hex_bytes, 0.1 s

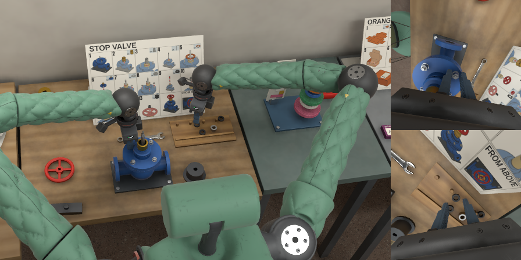R 163 1596 1301, -1 100 0, 34 0 94, 33. L -74 1511 1102, 6 100 2, -25 -1 97, 20. Base. Camera 2437, 8 79 61, 100 -10 0

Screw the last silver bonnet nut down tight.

7FB8017FF800800800B268008008007FF8047D2EAC800800800
